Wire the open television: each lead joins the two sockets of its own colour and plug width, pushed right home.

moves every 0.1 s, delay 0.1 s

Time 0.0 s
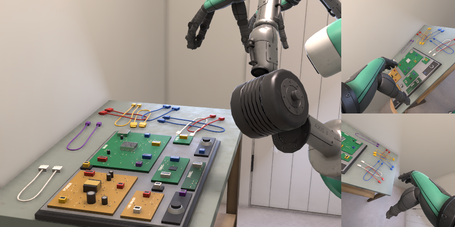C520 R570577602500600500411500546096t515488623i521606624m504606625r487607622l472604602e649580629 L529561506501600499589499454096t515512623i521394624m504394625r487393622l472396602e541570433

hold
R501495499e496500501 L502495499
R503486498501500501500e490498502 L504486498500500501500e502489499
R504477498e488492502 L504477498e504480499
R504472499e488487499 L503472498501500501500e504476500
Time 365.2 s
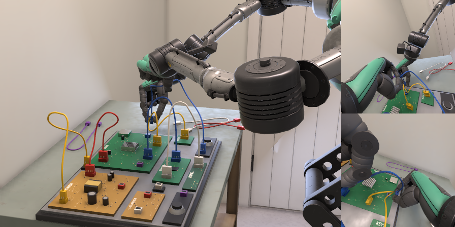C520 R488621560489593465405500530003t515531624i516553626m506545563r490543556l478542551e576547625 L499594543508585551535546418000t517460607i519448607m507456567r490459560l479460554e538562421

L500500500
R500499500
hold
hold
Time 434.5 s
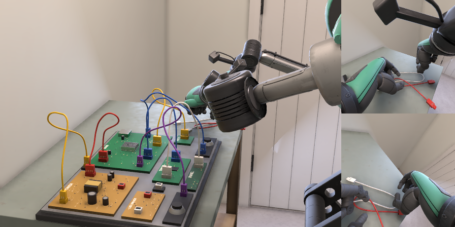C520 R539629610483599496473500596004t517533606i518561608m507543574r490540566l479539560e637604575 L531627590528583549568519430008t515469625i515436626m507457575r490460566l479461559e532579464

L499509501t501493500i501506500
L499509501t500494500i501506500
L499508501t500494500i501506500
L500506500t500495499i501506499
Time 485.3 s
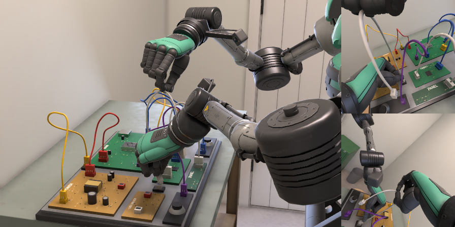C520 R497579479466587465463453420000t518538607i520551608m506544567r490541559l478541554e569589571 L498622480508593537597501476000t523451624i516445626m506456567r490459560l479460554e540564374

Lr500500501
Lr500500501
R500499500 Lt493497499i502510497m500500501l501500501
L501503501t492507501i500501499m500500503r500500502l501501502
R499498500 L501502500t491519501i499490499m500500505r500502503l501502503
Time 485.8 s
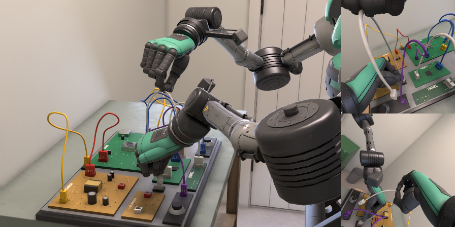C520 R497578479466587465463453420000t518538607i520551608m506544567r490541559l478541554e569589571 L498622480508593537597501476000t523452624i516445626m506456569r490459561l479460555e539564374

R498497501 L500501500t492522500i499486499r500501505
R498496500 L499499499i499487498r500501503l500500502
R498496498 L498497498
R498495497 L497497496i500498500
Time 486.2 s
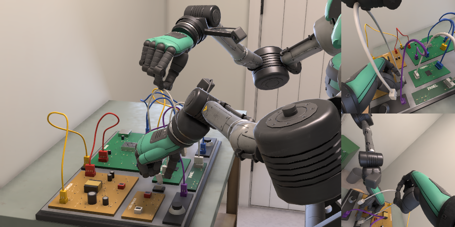C520 R496577479466587464463453420000t518538607i520551608m506544567r490541559l478541554e567588571 L498622480509593536597500476013t515472624i515432625m506456574r490460566l479461559e540564374

R497494495 L496497494l500500501
R496493494 L496497492t500501500
R496492494 L496497491500501500500
R496492494 L496497490
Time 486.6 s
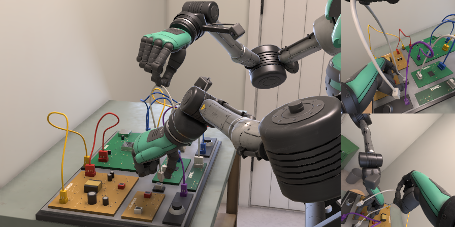C520 R495575477466587465463453420000t518538607i520551608m506544567r490541559l478541554e565587569 L496621477509593536597500476016t515474624i515431625m507456574r490460566l478461559e541562372

R497493494 L495496490500501500500
R497494494 L496496491500502500500
R497495496 L497497493
R498497498 L498498495
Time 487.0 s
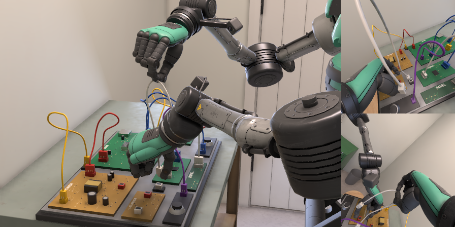C520 R493572474466587465463453420000t518538607i520551608m506544567r490541559l478541554e562585566 L494619473510593536596500473016t515475624i515431625m507456574r490460566l478461560e544560369

R500498499 L499499498
hold
hold
hold
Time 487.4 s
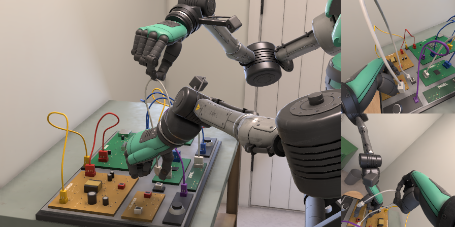C520 R493571474466587465463453420000t518538607i520551608m506544567r490541559l478541554e562585566 L494619472510593536596500473016t515475624i515431625m507456574r490460566l478461560e544560369

hold
hold
hold
hold
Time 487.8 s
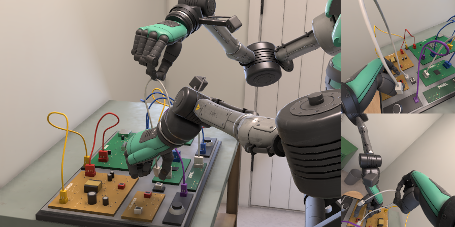C520 R493571474466587465463453420000t518538607i520551608m506544567r490541559l478541554e562585566 L494619472510593536596500473016t515475624i515431625m507456574r490460566l478461560e544560369

hold
hold
hold
hold
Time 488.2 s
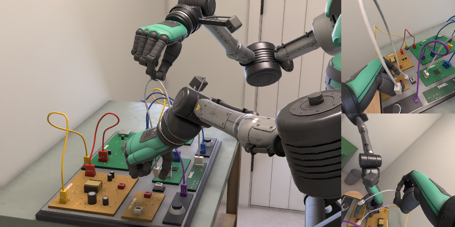C520 R493571474466587465463453420000t518538607i520551608m506544567r490541559l478541554e562585566 L494619472510593536596500473016t515475624i515431625m507456574r490460566l478461560e544560369

hold
L502501505504507499500t500497500i500503500
L502502509508513498500t500496500i500504500
L502503510509515498500t500496500i500504500
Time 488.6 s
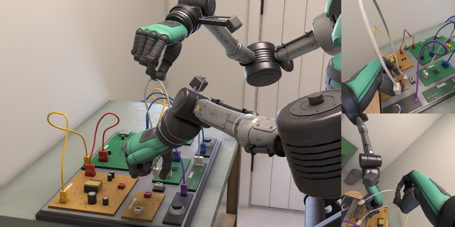C520 R493571474466587465463453420000t518538607i520551608m506544567r490541559l478541554e562585566 L495619474513591539594501467014t515473624i515432625m507456574r490460566l478461560e544560369

L502502509508513499500t500496500i500505500
L501500506505508499500t500496500i500505500
Li500505500
Lt500496500i501505500
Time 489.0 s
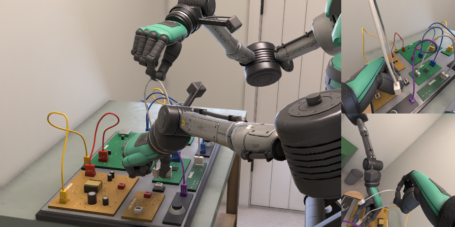C520 R493571474466587465463453420000t518538607i520551608m506544567r490541559l478541554e562585566 L495620477521587545588503453006t515468624i515438625m507456574r490460566l478461560e544560369

R500500500 Lt500496500i501505500
Li501505500
R500501500 L500500500500499500500t500499499i500502499
R500503500 L501501500499497500500t500495498i500506498m500500499r500500499l500500499
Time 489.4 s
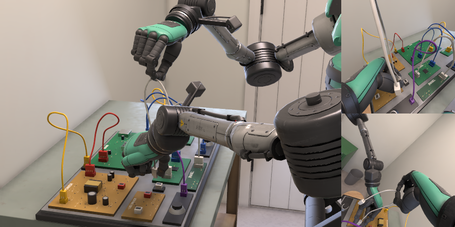C520 R493571474466587465463453420000t518538607i520551608m506544567r490541559l478541554e562585566 L495620477521587545588503453002t515466625i516442626m506456574r490460566l478461560e544560369

R501504501 L501501500497494501500t501490497i501509496m500500497r500500497l501500497
R501504501 L502502501495491501500t501489496i502510496
R501504500 L502502501494488501500t501489497m500500497r500500497l501499497
R500504500 L501502501494486501500i502510497m500500497r500500497l501499497
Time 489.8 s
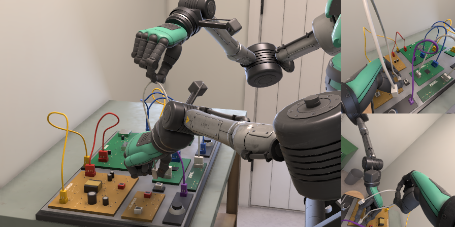C520 R493573474466587465463453420000t518538607i520551608m506544567r490541559l478541554e563586566 L496621477516589542593501462001t515465624i516443625m507456571r490460563l479461557e543562370

L500502501494486501500m500500497
R500501500 L501502501495489501500m500500497r500500497l500500498
L501501500497493501500m500500497r500499497l500500498
R501500500 L501500500498497500500
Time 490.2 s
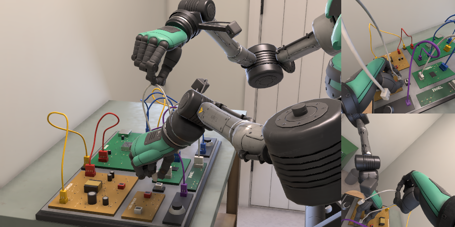C520 R493574474466587465463453420000t518538607i520551608m506544567r490541559l478541554e563586566 L496622477508592537598500479001t515465624i517443625m507456568r490460560l479460554e541564373

L501500500499499500500m500500497r500499498l500499498
hold
hold
R502501505 L502501505499499500500m500499498r499499499l500499499e494499505
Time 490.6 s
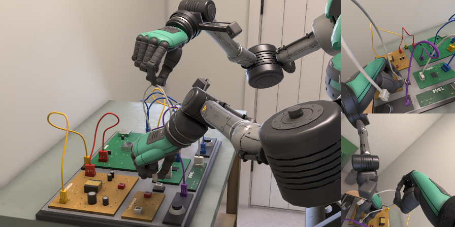C520 R493574474466587465463453420000t518538607i520551608m506544567r490541559l478541554e563586567 L496622477507593536598500481001t515465624i517443625m507456565r490459557l479459552e541565373

R504502510 L504502510499498501500e491503509
R504502512 L504502513498498502500
R504503511 L505503512498498501500r500499499
R503506507 L503505507
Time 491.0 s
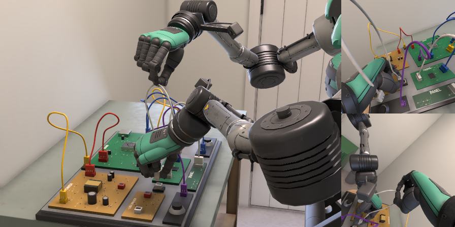C520 R494575478466587464463453420000t518538607i520551608m506544567r490541559l478541554e566587570 L497623481505594535599501484001t515465624i517443625m507455563r490458557l478458551e537567377

R502508502 L501507502
R500507499 L500508499
R500505499 L500507499
R500503500
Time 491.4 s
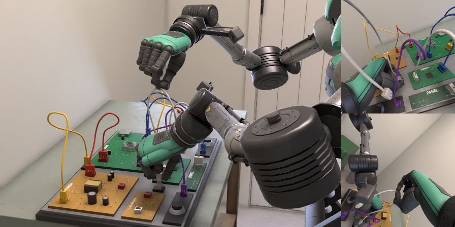C520 R495578479466587464463453420000t518538607i520551608m506544567r490541559l478541554e567589570 L497626482504594534599501484001t515465624i517443625m507455563r490458556l478458551e537568378

hold
hold
hold
L501504499
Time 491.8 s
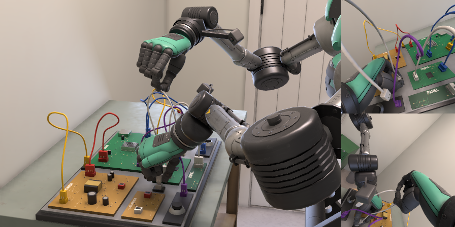C520 R495578479466587464463453420000t518538607i520551608m506544567r490541559l478541554e568589570 L497626482504594534599501484001t516465624i517443625m507455563r490458556l478458551e537568378

L501507498t501482494i502518493r500499500
L501508498t503473488i505527486
L501509497t502472488i505528486
L501509497t502473488
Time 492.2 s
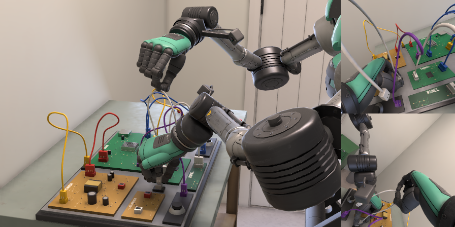C520 R495578479466587464463453420000t518538607i520551608m506544567r490541559l478541554e568589570 L498627482504594535599502484000t517464624i516443625m507455563r490457556l478458551e537569378

hold
Li505528486
hold
R500500500
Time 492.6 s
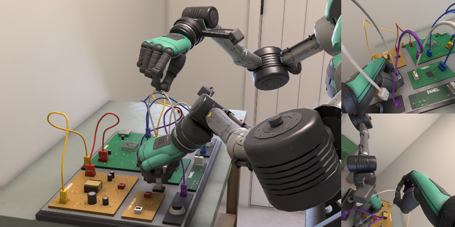C520 R495578479466587464463453420000t518538607i520551608m506544567r490541559l478541554e568589570 L498627482504594535599502484000t517463624i517443625m507455563r490457556l478458551e537569378

R504500499
R508500497
R510500496
R510499497
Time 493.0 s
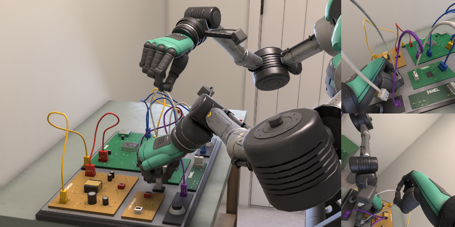C520 R498578478466587464463453420000t518538607i520551608m506544567r490541559l478541554e569590571 L498627482504594535599502484000t517463624i516443625m507455563r490457556l478458551e537569378

R506500498
hold
hold
hold
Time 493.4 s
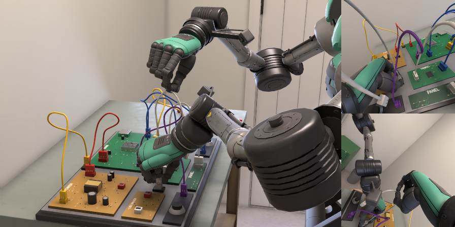C520 R500578478466587465463453420000t518538607i520551608m506544567r490541559l478541554e569590571 L498627482504594535599502484000t517463624i516443625m507455563r490457556l478458551e537569378

hold
hold
R498500499
hold
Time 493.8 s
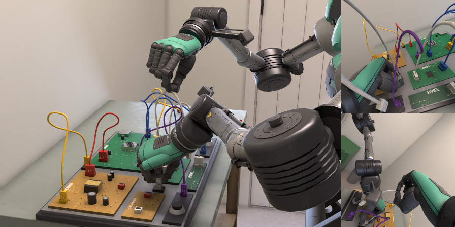C520 R500578478466587465463453420000t518538607i520551608m506544567r490541559l478541554e569590571 L498627482504594535599502484000t517463624i516443625m507455563r490457556l478458551e537569378

hold
hold
L501504499t501476490i505525488
L500502500t499488495i502513494m500500503r500502504l501502502
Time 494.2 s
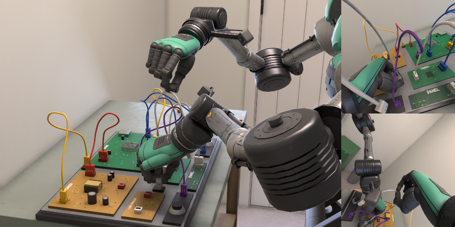C520 R500578478466587464463453420000t518538607i520551608m506544567r490541559l478541554e569590571 L498627482504594535599502484000t517463624i516443625m507455563r490457556l478458551e537569378

L500501500t499502500i500499499m500503507r500504506l501502506
Lt498507501i499493500m500503508r500502505l500502505
L499496499500502500500t498507501i499493501m499501508r500500503
L498489498501505499500t498506501i499493501r500500502l500500502
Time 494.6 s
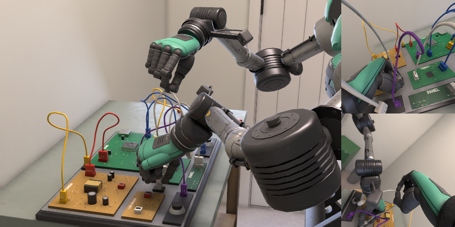C520 R499579478466587465463453420000t518538607i520551608m506544567r490541559l478541554e569590571 L497627482505594534599501483006t515469624i515438625m507458571r490460562l478461556e537569378

L498485497502506499500t500502500i500498500m500500502r500500502
L499486497502506499500m500499501r500500502l501500502
L500491498r500500502
Lt500499500r500500502l500500502
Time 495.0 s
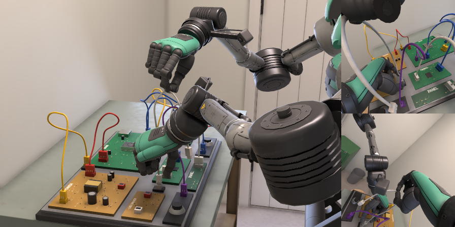C520 R499578477466587465463453420000t518538607i520551608m506544567r490541559l478541554e569590571 L497621481509593536597500476010t515471624i515436625m506456574r490460564l479461558e538565375

hold
Ll500500501
Lt500498500i500501500
L500500502t500495500i500504500
L500499504
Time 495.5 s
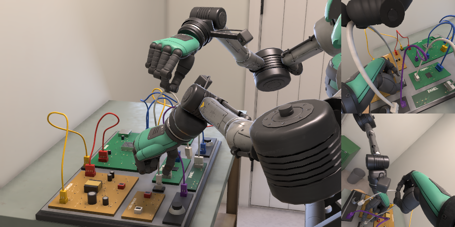C520 R499579477466587465463453420000t518538607i520551608m506544567r490541559l478541554e569590571 L497621481509593536597500476007t515469624i516437625m506456574r490460566l479461560e538565375

Lt500495500i500504500
L500500501t500496500i500504500
Lt500496500i500504500
L501501500t500496500i501504500
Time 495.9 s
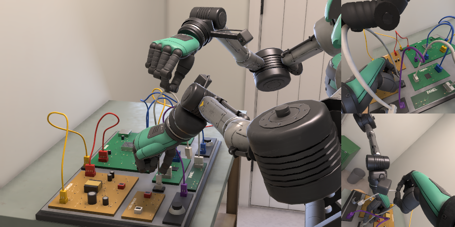C520 R499579478466587465463453420000t518538607i520551608m506544567r490541559l478541554e569590571 L497621482509593536597500476000t515463624i516442625m506456574r490460566l479461560e538565376

L500504499t500496500i501504500
L500507499t500495500i501504500
L500507499t500495500i500505500
L501507498t499495500i500506500
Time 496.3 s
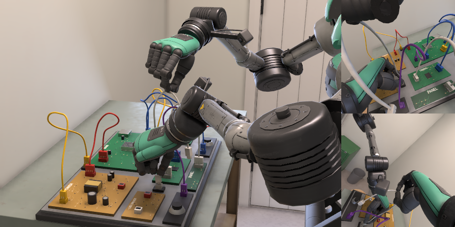C520 R500578478466587465463453420000t518538607i520551608m506544567r490541559l478541554e569590571 L497622482508593536597501476000t516459625i516443626m506456574r490460566l479461560e538566376

L501507498500500499500t499495499i500503499
Lt498498499i501506498
Lt499488495i503517494m500500499r500500499l500500499
Lt500477490i505526489m500500497r500500497l501500497
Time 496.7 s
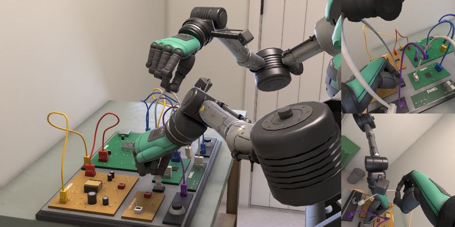C520 R500579478466587465463453420000t518538607i520551608m506544567r490541559l478541554e569590571 L497622482509593537597501476000t518459625i516446626m506456574r490460566l479461559e538566375

Lt501469485i506532484
Lt501467483i507534482m500500497r500500497
L501507498t502466482i508536480m500500497r500500497l501500497
L502509497i508537480m500500497
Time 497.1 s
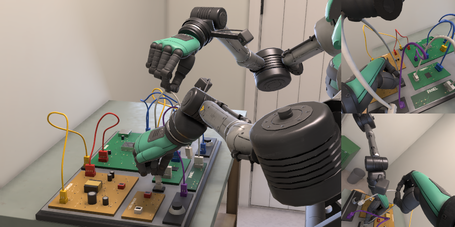C520 R500579478466587465463453420000t518538607i520551608m506544567r490541559l478541554e569590571 L497622482509593537597501476000t518458625i516445626m506456570r490460562l479461556e538566375

L502510497t502466482m500500497r500500497
L502510497m500500497r500500497l500500498
L501509498m500500497l500500498
R499500500 Lm500500497r500499498
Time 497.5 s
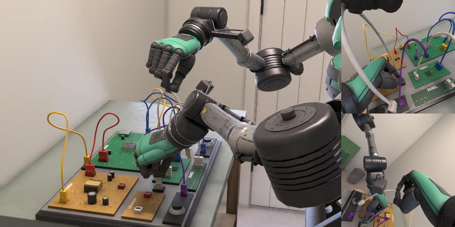C520 R500578477466587465463453420000t518538607i520551608m506544567r490541559l478541554e569590571 L497623481509592537597501476000t518457625i516447626m506456566r491460559l479461553e539566375

Lm500500497l500499499
Lr499499499l500499499
Lt501467483i507534481m500499499
L500506499t499481491i504520490m500500502r500500501l500500501
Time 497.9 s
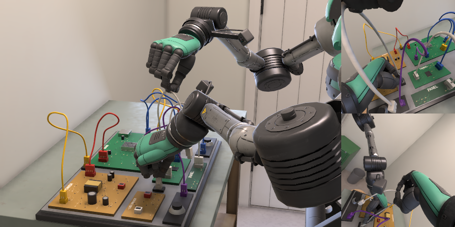C520 R500578477466587465463453420000t518538607i520551608m506544567r490541559l478541554e569590571 L497623481509592537597501476000t518457625i516447626m506456563r490459557l479460552e539566375

L500503500t497507498i500495498m500501507r500500504l500501503
L500501499t497523500i499478500m500501508r500500508l500501507
L500498498t496527500i499476499m500500505r500500507
L499493494i499475500m500500502
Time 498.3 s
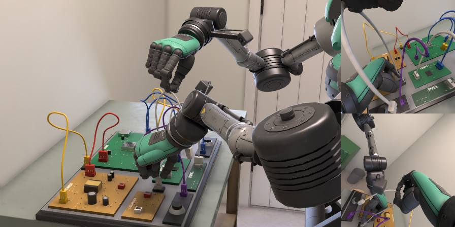C520 R499579478466587465463453420000t518538607i520551608m506544567r490541559l478541554e569590571 L497623480509593536597500476016t516474624i516431626m506456571r490460564l478461558e539566374

R500499499 L498489489500501500500t499508500i499492499m500500502r500500502
R499500497 L497486481500504500500t500501500i499500500m500500503
R497501495 L498484474500507500500i500504501
R496502493 L499481469500510500500
